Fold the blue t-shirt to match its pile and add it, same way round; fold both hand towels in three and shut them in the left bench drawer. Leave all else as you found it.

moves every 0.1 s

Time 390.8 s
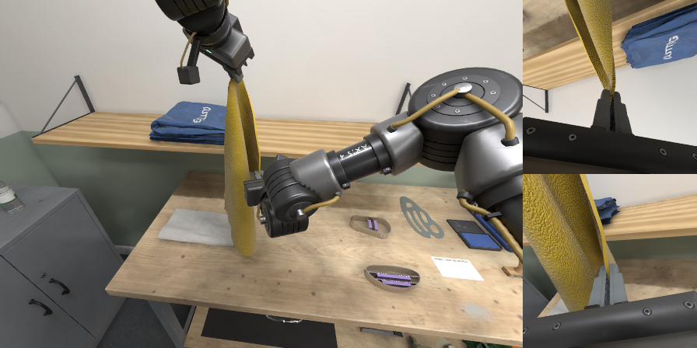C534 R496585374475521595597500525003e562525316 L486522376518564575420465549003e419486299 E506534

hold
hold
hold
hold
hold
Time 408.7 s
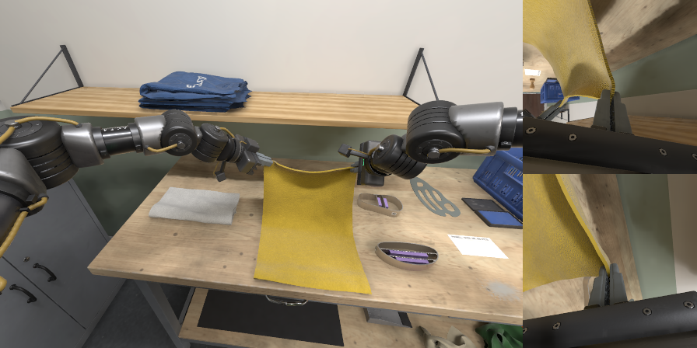C534 R569589387500563578511423563003e614518299 L506588394570553548461472588003e404543327 E506534

R503522522503500500500 L502523522504499499500
R502522522 L502523522504499500500e511515505
R502522522502500500500 L502522522504499501500
R502522521e498526511 L503521521504500501500
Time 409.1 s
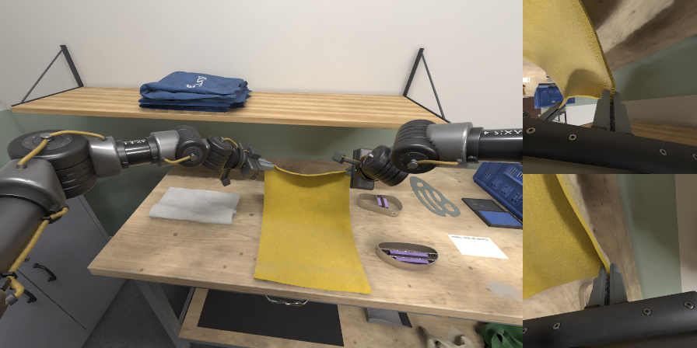C534 R570599397501561579511421561003e613526304 L507598403569550551460467586003e409550329 E506534

R503522521502500500500e498528511 L503522521504500500500
R504522522e496525510 L503521522504500500500
R503521523502500500500 L502522523505500501500
R503521523 L502522523505501502500
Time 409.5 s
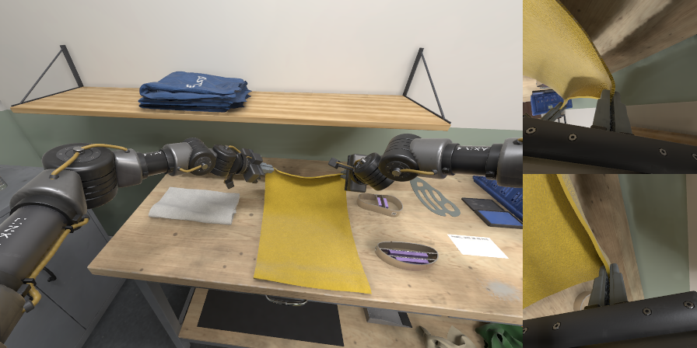C534 R571608406501560580511420559003e610537308 L508607413569548554462462584003e416557331 E506534

R503520523 L502521523505501502500
R503520523 L503519524506502504500
R503519523 L503519523507503505500
R502515519 L502515519506503504500
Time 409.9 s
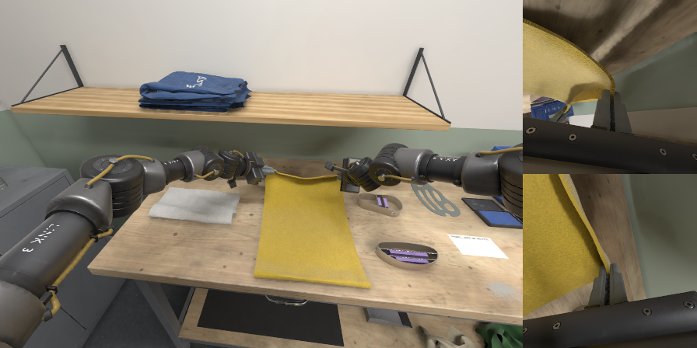C534 R572616416501560580511420559003e604545313 L509615422569548554467453582003e426564333 E506534

R501510514 L501511514505503503500
R500505507 L501505507
L500501502
R500499499501500500500
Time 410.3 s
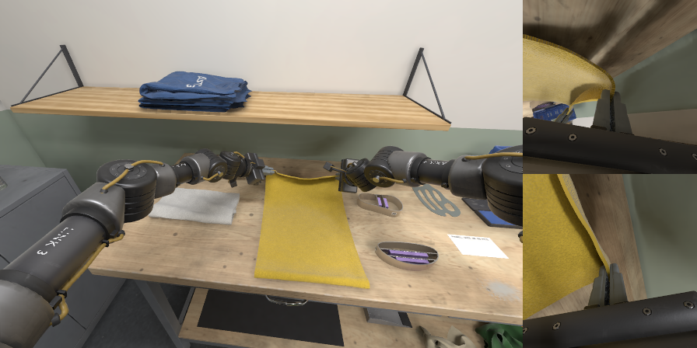C534 R572618419501559580511420559003e602549315 L509617425569547555470450581003e432567333 E506534

hold
hold
hold
hold
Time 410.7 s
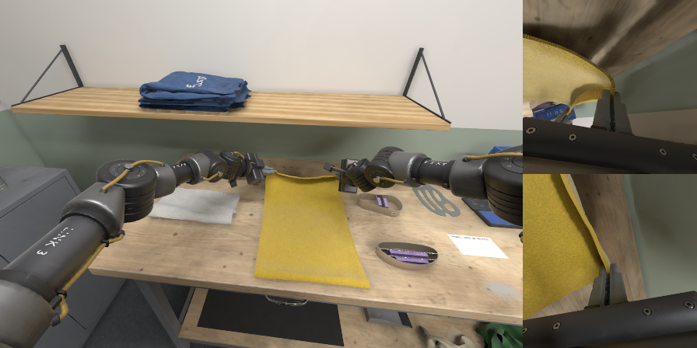C534 R572618419501559581511420559003e602549314 L509617425569547555470450581003e432567333 E506534

R500498498499500500500 L499499497502502502500
R500496496497500500500 L499498495505505504500
R499495493495500499500 L499496491508508507500
R498494490493500499500 L499495488509511509500
